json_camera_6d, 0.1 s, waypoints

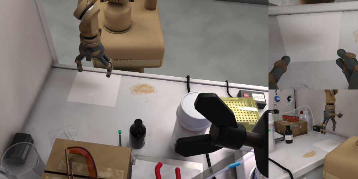R -133 -64 884, -2 64 77, 99 12 -7, 82, tips 0 -49 122, 10 48 123, -10 48 123. Camera 1638, 2 -64 -77
{"arm": {"position": [-0.133, -0.064, 0.884], "rotation": [0.138, -0.761, 0.634, 0.990, 0.122, -0.069], "gripper": 0.082, "thumb": [0.000, -0.049, 0.122], "index": [0.010, 0.048, 0.123], "middle": [-0.010, 0.048, 0.123]}}

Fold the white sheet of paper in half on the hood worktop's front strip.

{"arm": {"position": [-0.134, -0.058, 0.893], "rotation": [0.127, -0.762, 0.635, 0.992, 0.114, -0.062], "gripper": 0.082, "thumb": [0.000, -0.048, 0.123], "index": [0.010, 0.048, 0.123], "middle": [-0.010, 0.048, 0.123]}}
